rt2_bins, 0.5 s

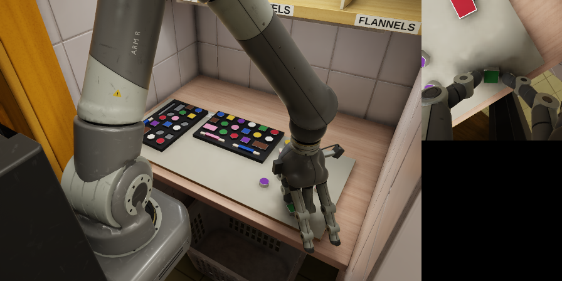R 370 -232 40, -2 -1 -100, -66 -75 2, 31, tips 0 -28 176, 30 124 157, 0 26 179, -30 124 157. Camera -145 -361 647, 64 45 -63, 55 -83 -4

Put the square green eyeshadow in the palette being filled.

0 128 128 124 128 127 127 244 128 131 127 128 126 129 128 123 127 128 126 130
